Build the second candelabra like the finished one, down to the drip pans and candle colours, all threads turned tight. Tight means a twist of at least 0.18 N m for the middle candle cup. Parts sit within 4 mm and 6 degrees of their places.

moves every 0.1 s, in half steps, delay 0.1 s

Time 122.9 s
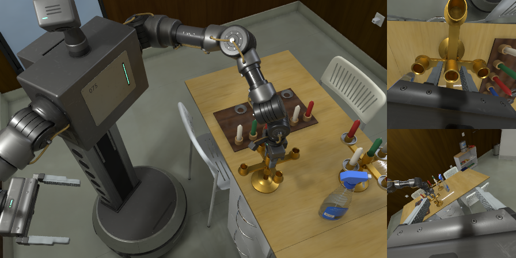C551 R429650323595530503498516401110e323677314 L557755416500600500485500599043e526655464

hold
L502500501500476500500
L502500501500434500500
L500500500500404500500
L500500500500396500500
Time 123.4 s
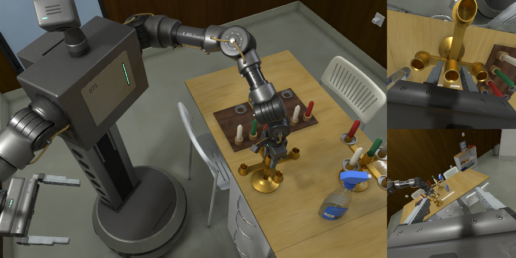C551 R429650323595530503498516401110e323677314 L557756416500600500463500593043e527657464

L499500502500394500500
L500500500500398500500
L500500500500396500500
L500500500500396500500
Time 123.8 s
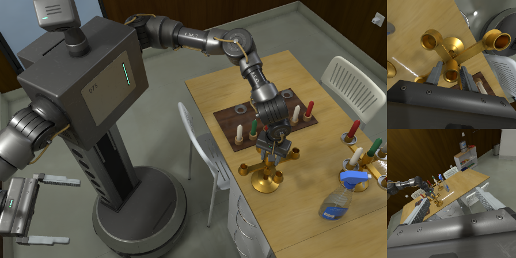C551 R429650323595530503498516401110e323677314 L557756416500600500408500540043e528662466

L499500502500394500500
L500500500500396500500
L500500500500396500500e500506500
L500500500500394500500e503498499
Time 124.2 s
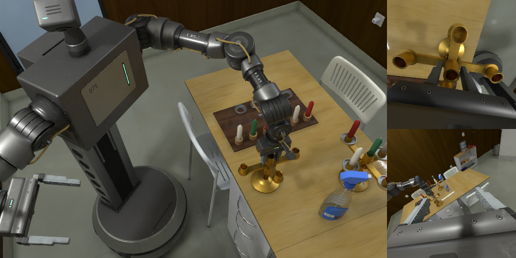C551 R429650323595530503498516401110e323677314 L557756417500600500407500464043e529667467

L498500499500396500500e500500500
L498500499500396500500e500502500
L500500500500396500500e500500500
L499500502500396500500e502494501
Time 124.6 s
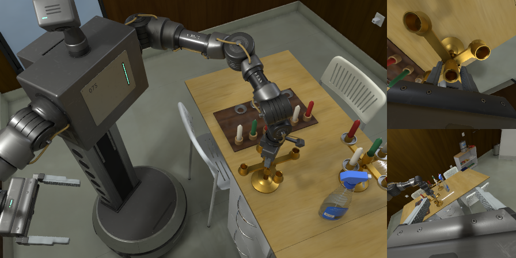C551 R429650323595530503498516401110e323677314 L557755416500600500460500409043e529667467

L499500502500396500500
L502498501500396500500e500502500
L502500501500394500500e501500498
L500500500500394500500e498498499
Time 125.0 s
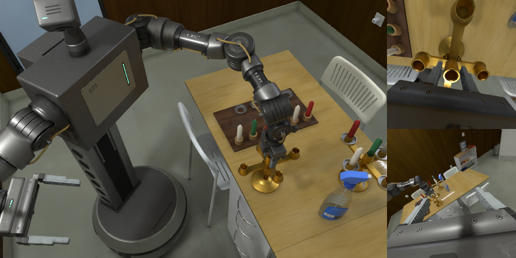C551 R429650323595530503498516401110e323677314 L557756417500600500535500406043e529667467

L498500499499394502500e500498500
L500500500500394500500e501500498
L500500500500396500500e500500500
L500500500500394500500e500500500
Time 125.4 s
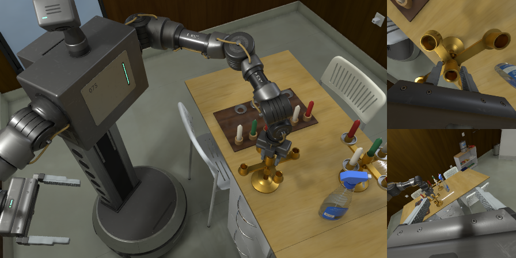C551 R429651323595530503498516401110e323677314 L557756417500600500591500458043e529667467

L500500500500396500500e501496498
L499500502500394500500
L500498500500396500500e500502500
L499500502499394502500e502494501
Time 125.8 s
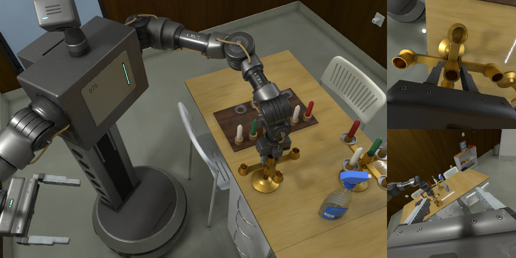C551 R429650323595530503498516401110e323677314 L557755416500600500594500534043e529667467

L500500500500396500500
L502498501500394500500
L499502502500420500500
L502500501500462500500
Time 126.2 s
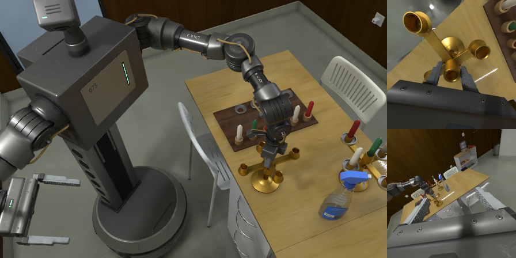C551 R429651323595530503498516401110e323677314 L557756416500600500542500591043e529668467

L500502500500490500500
hold
L499498502500500500460
L499498502500500500460
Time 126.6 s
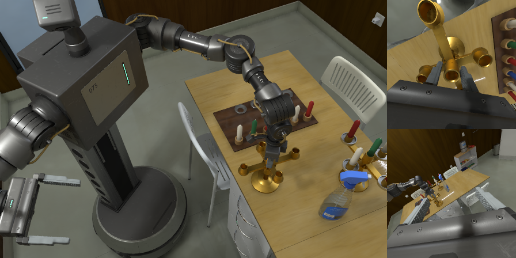C551 R429651323595530503498516401110e323677314 L557756416500600500525500597043e529669467

L500500500500500500460
L500500500500500500465
hold
hold
L500500500500524500500
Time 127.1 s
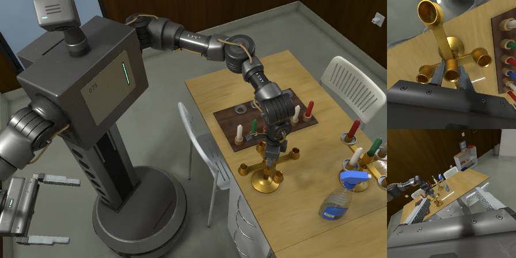C551 R429650323595530503498516401110e323677314 L557755417500600500525500597031e529669468

L500500500500566500500e503482497
L500500500500594500500
L500500500500602500500
L500500500500604500500
